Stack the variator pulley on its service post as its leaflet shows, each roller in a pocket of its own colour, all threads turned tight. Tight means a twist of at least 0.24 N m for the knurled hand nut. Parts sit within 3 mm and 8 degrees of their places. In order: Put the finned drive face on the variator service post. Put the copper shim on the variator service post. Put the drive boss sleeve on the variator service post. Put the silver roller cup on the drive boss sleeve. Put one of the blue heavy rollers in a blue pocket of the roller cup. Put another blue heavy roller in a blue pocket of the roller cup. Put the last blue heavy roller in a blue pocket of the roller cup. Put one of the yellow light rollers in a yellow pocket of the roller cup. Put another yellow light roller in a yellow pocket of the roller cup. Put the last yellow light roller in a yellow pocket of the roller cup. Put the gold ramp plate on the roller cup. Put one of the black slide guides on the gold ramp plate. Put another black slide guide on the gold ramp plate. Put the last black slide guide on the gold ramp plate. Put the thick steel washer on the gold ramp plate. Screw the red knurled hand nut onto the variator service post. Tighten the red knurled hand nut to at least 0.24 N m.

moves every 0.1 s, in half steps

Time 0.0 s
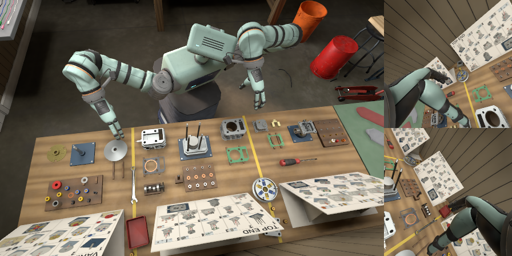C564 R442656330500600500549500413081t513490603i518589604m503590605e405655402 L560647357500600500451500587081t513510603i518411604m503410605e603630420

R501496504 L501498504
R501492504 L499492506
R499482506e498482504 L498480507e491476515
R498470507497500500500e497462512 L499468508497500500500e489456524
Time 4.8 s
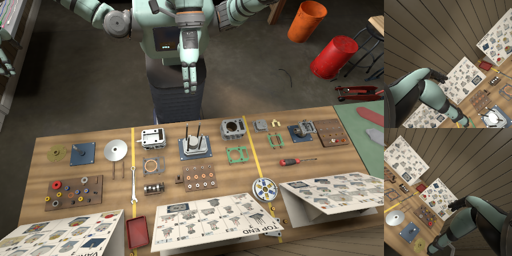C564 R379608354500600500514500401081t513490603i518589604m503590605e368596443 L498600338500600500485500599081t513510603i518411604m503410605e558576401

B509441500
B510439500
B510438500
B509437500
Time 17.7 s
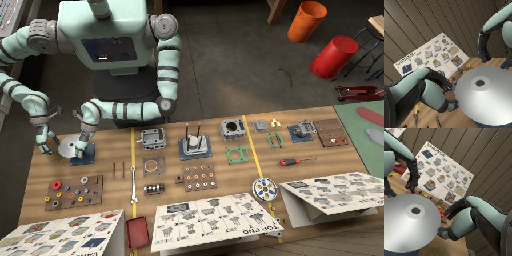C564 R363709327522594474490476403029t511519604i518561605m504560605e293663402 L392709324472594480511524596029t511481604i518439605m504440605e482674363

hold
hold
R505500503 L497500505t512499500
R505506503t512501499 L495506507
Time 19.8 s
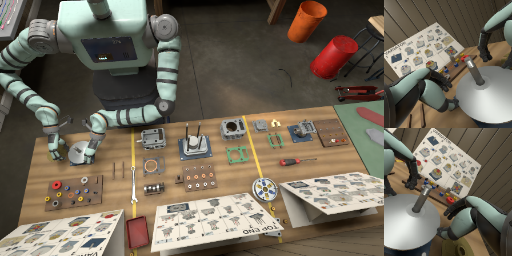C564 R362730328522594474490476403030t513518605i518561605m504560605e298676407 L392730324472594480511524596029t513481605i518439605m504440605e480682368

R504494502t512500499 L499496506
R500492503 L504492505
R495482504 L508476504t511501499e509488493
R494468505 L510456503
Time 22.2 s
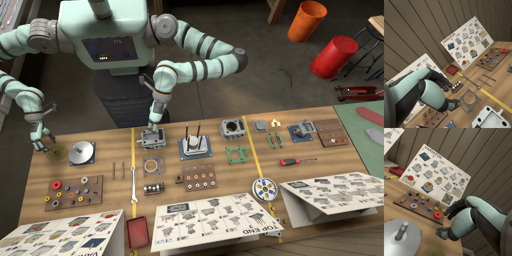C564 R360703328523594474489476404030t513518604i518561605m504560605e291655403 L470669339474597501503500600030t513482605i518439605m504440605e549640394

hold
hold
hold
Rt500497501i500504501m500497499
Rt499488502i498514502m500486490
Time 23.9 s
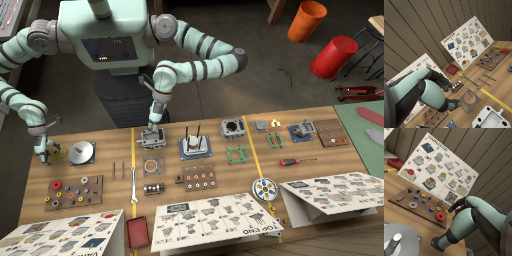C564 R364711315517597481491482402040t513502601i513573598m505536563e298666391 L470670339474597501503500600030t513482605i518439605m504440605e549639393

R531544417513498513500t500510490i500490493e557542417
R530544418513496513500t500505497i500501500
R530546418513496513500t500504500i500497499m500500499
R528546416513498513500t500499499i501497499
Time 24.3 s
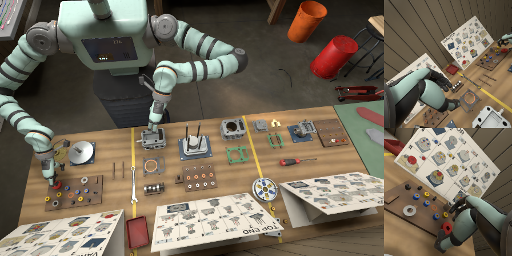C564 R371722297508599492495493400028t513511593i513568594m505536563e312675373 L470670339474597501503500600030t513482605i518439605m504440605e549639394

R526544421510498513500t500501498i500498498
R522536437509496511500t500501498i500498499
R515524458506498508500t500503499i500498500
R507510479t500504499i500496499
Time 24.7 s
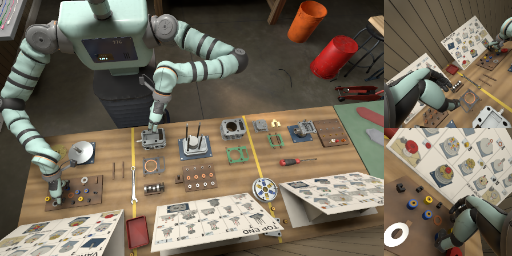C564 R375731283500600500498500400025t513513591i513564592m505536562e326678361 L470670339474597501503500600030t513482605i518439605m504440605e549639394

R502500496t501510498i502490497m500500498
Rt500501500i500499500m500500501
Rt501499501i500503501m500500501
Rt500497501
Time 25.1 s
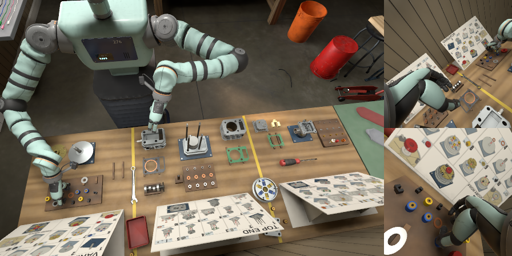C564 R376731282500600500498500400019t513517590i514561591m505536562e327678361 L470669339474597501503500600030t513482605i518439605m504440605e549639394

hold
hold
hold
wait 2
R498498501
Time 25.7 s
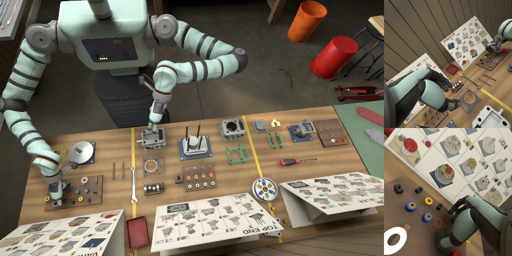C564 R376732282500600500498500400021t513516591i514563592m505536562e327678361 L470670339474597501503500600030t513482605i518439605m504440605e549639394

R497498502
hold
hold
hold
R503504500
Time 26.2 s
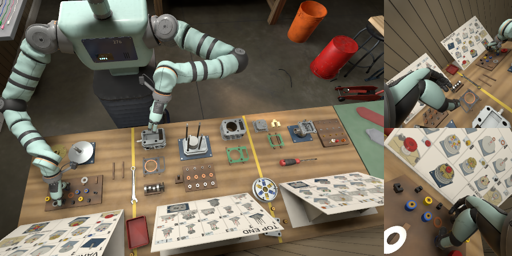C564 R375732282500600500498500400021t513516591i514563592m505536562e327678361 L470670339474597501503500600030t513482605i518439605m504440605e549639394

R506512501
R506518501
R506522501
R504518502
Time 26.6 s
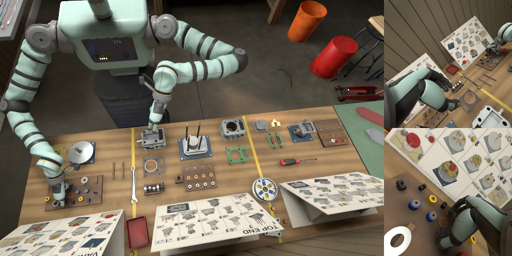C564 R377736282500600500498500400021t513516591i514563592m505536562e329680361 L470670339474597501503500600030t513482605i518439605m504440605e549639394

R502510503
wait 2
Ri499500500
hold
Rt501503500i500497501
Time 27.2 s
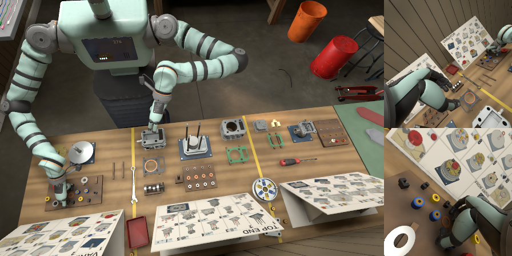C564 R377738282500600500498500400021t513516591i514563591m505536562e329681361 L470670339474597501503500600030t513482605i518439605m504440605e549639394

Rt501508500i501492501
Rt501512500i501489501
Ri502488500
Ri501495500
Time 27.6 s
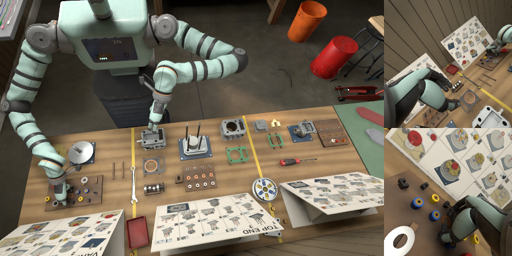C564 R377737282500600500498500400009t514524591i514555592m505536562e329681361 L470670339474597501503500600030t513482605i518439605m504440605e549639394

Rt500496499i500499499
R498500501t500497498i501496498m500500498
R498498501i500496498m500500497
Rt500501499i500495499
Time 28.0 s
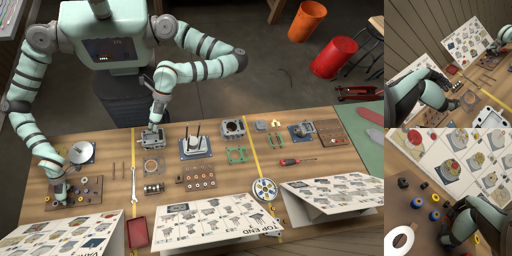C564 R377738282500600500498500400011t514521590i515552591m505536560e329681361 L470670339474597501503500600030t513482605i518439605m504440605e549639394

R500496503t500503499m500500497
Rt500504499m500500497
Ri501496499
Rm500500497
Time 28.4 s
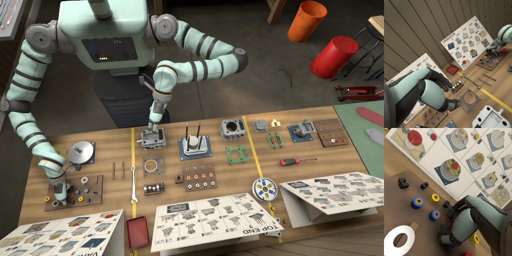C564 R377738282500600500498500400010t514522591i515553592m506536557e329680361 L470670339474597501503500600030t513482605i518439605m504440605e549639394

Ri501495498
R498496501
R500492503
R500482503m500501499
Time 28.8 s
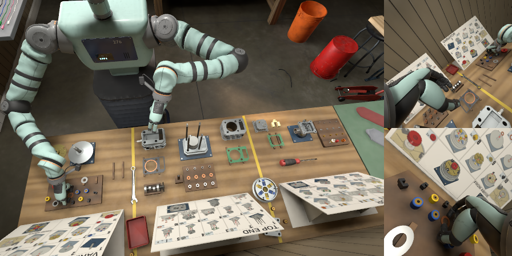C564 R377737282500600500498500400010t514522591i515553592m506537555e329680361 L470670339474597501503500600030t513482605i518439605m504440605e549639394

R501474504
R501468512
R499466521
R499470531500500497500
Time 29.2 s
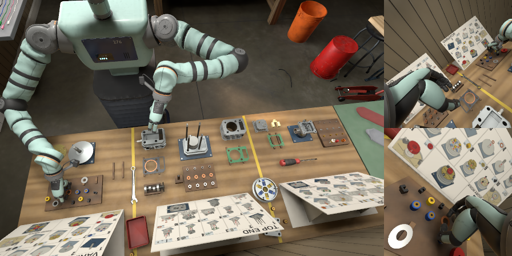C564 R377730285500600500498500400010t514522591i515553592m506538554e326679362 L470670339474597501503500600030t513482605i518439605m504440605e549639394

R501476540
R501478543
R500478546
R500478546500500497500
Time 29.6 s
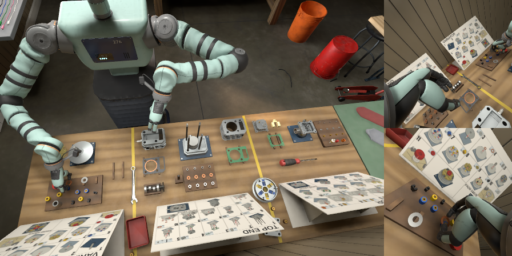C564 R377726294501600499498499400010t514522591i515553592m506538554e321678366 L470670339474597501503500600030t513482605i518439605m504440605e549639394

R500478546
R502478547
R500480546502500499500
R500480546
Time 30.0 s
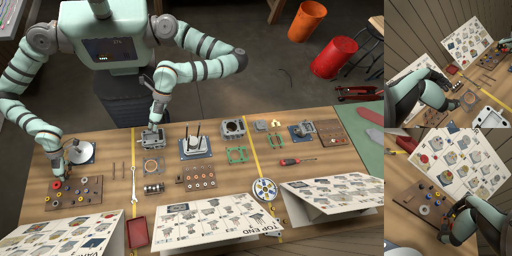C564 R377722304503600500498500400010t514522591i515553592m506538554e315677371 L470670339474597501503500600030t513482605i518439605m504440605e549639394

R500478546500500497500e478486515
R502478547
R500478546502500499500
R500480546
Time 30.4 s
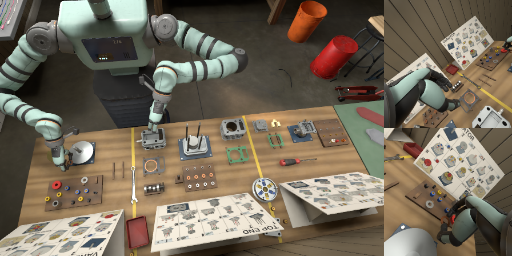C564 R377717314504600499497500400010t514522591i515553592m506538554e311675375 L470670339474597501503500600030t513482605i518439605m504440605e549639394

R502482547500500497500
R502484547500500497500
R500488548
R500490546502500499500
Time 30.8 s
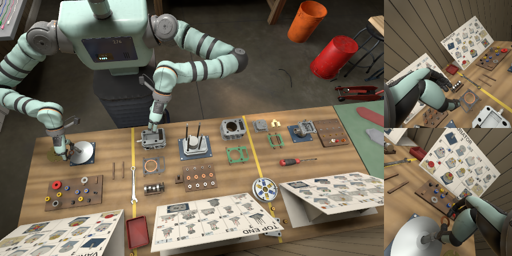C564 R377715325506600499498500400010t514522591i515553592m506538554e307673379 L470670339474597501503500600030t513482605i518439605m504440605e549639394

R499492541
R500494533500500497500
R502496522
hold
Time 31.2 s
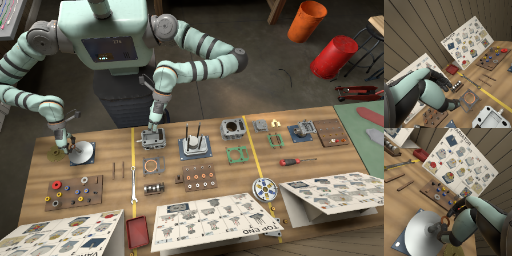C564 R377714331507600499497500400010t514522591i515553592m506538554e305673382 L470670339474597501503500600030t513482605i518439605m504440605e549639394

hold
R500496503
R500496503
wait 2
R501502502501500502500
R501506502
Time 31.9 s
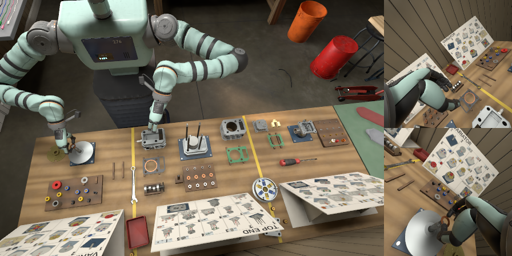C564 R377714331507600500497500400010t514522591i515553592m506538554e305673382 L470670339474597501503500600030t513482605i518439605m504440605e549639394

R501504502503500500500
R500504503
R500506503
R500508503
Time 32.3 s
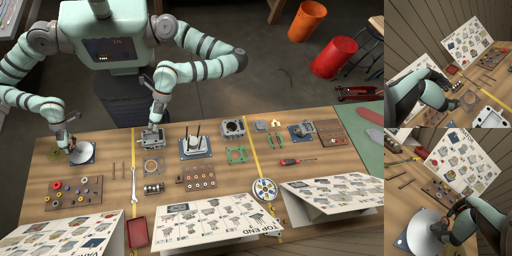C564 R378716331507600502497502400010t514522591i515553592m506538554e306674382 L470670339474597501503500600030t513482605i518439605m504440605e549639394

R500510500
R500512500
R501510502
R500508503
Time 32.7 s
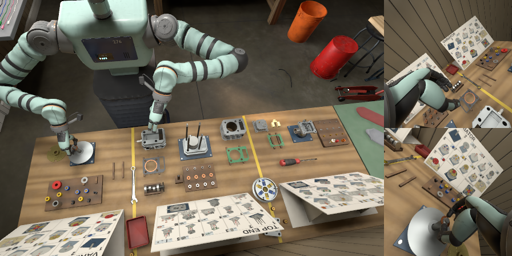C564 R378719331507600501497502400010t514522591i515553592m506538554e306676383 L470670339474597501503500600030t513482605i518439605m504440605e549639394

R500506503
R501502502
R500500503
R497500502
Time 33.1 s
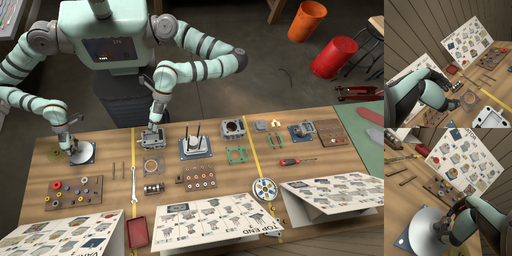C564 R378720331507600501497502400010t514522591i515553592m506538554e306676383 L470670339474597501503500600030t513482605i518439605m504440605e549639394

R500500503
R501500502
R501500502
R500500503
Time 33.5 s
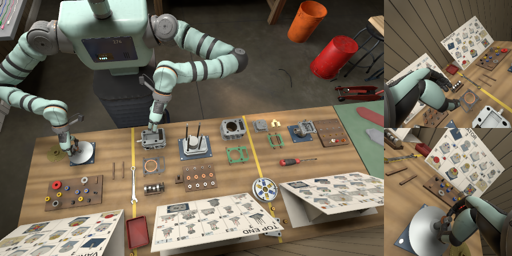C564 R378721331507600501497502400010t515523591i515553592m506538554e306677384 L470670339474597501503500600030t513482605i518439605m504440605e549639394

Rt498502499i501494497
hold
hold
hold
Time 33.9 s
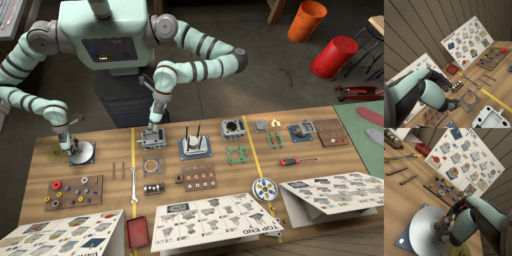C564 R378721331507600501497502400010t514523591i515553592m506538554e306677384 L470670339474597501503500600030t513482605i518439605m504440605e549639394

hold
R498500501499500496500
R498504501499500488500
R497508502498500484500
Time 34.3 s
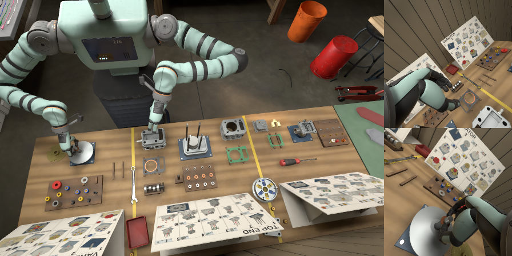C564 R378722331511599501497501400010t513522592i515553592m506538554e305676385 L470670339474597501503500600030t513482605i518439605m504440605e549639394

R497512502499500483500
R497518502500500487500
R498520504499500493500
R500522503
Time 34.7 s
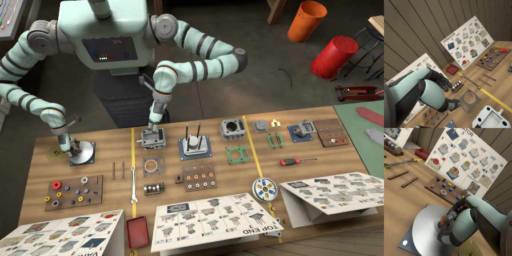C564 R378726331520598501498501400010t514522591i515553592m506538554e303676389 L470670339474597501503500600030t513482605i518439605m504440605e549639394

R500520503
R500512503
R498506501
hold
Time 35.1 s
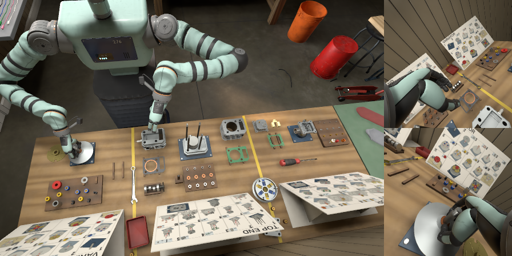C564 R378729331520598501498501400010t513522592i515553592m506538554e304678390 L470670339474597501503500600030t513482605i518439605m504440605e549639394

hold
R500498503
hold
hold
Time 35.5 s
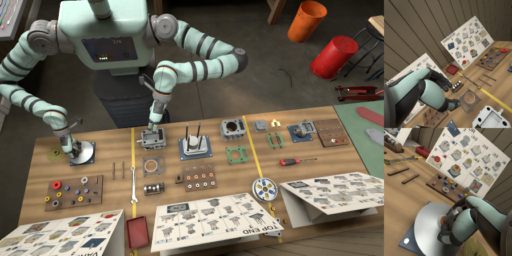C564 R378730331520598501498501400010t513522592i515553592m506538554e304678391 L470670339474597501503500600030t513482605i518439605m504440605e549639394

hold
Rt500501499i500497499
Rt501500500i500499500
Rt500499500i500501500
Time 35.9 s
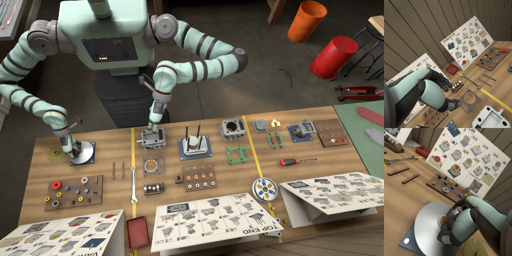C564 R378730331520598501498501400010t514522592i515553592m506538554e304678391 L470670339474597501503500600030t513482605i518439605m504440605e549639394

Rt499498500i500502500
Rt499497500i500503500
Rt499494500i499507500m500499503
Rt500495500i499508500m500500505
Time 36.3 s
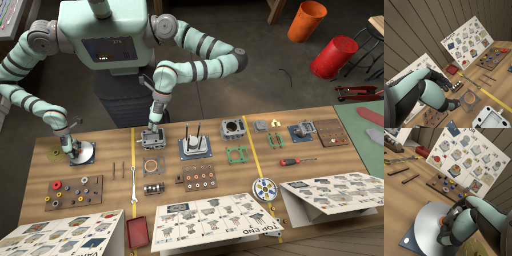C564 R378730331520598501498501400015t513519592i515556592m506537555e304678391 L470670339474597501503500600030t513482605i518439605m504440605e549639394

Rt500497499m500499506
Rt501500499m500500505
hold
R500492503
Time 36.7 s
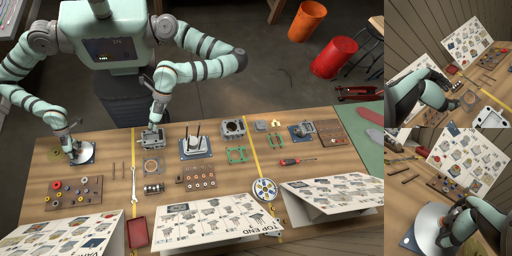C564 R378730331520598501498501400021t513516591i514563592m506537561e304678391 L470670339474597501503500600030t513482605i518439605m504440605e549639394

R500480503
R500464500e492478486
R501450502
R501442502
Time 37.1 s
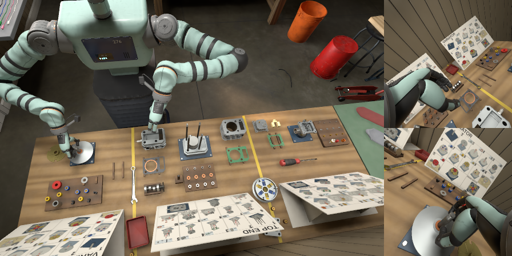C564 R378723331520598501498501400020t514517591i514563592m506537562e303674388 L470670339474597501503500600030t513482605i518439605m504440605e549639394

R500440503
R500444503
R501458502
R500472500
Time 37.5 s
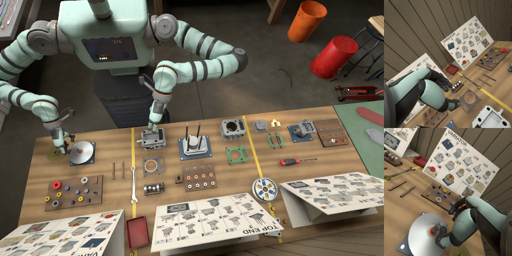C564 R378712331520598501498501400020t514517591i514563592m506537562e301668385 L470670339474597501503500600030t513482605i518439605m504440605e549639394

hold
hold
R501496502
hold
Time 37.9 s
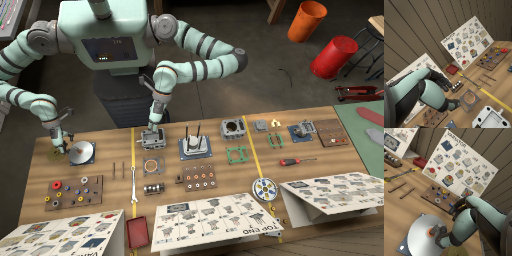C564 R377710331520598501498501400020t514517591i514563592m506537562e301667385 L470670339474597501503500600030t513482605i518439605m504440605e549639394

hold
R500498503
hold
Rt500498503i500503504m500500504
Rt500492510i500511511m499502518
Rt502481513i502520512m498521536
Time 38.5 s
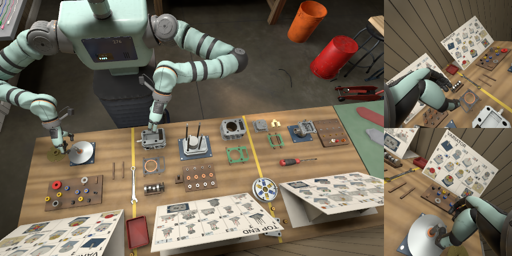C564 R377710331520598501498501400025t514514594i513567597m505536568e301667385 L470670339474597501503500600030t513482605i518439605m504440605e549639394

Rt500477509i503522507m498541537
Rt500481503i504514501m499549524
Rt498490500m500530509
Rm500517501
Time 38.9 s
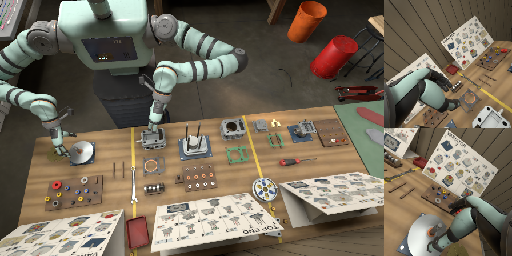C564 R377710331520598501498501400081t514491603i517587605m503582606e301667385 L470670339474597501503500600030t513482605i518439605m504440605e549639394

Rm500507500
Rm500505499
R499496498t500502501i500499500m500498499
R497496480498504501500t500508501i500494500m500491499
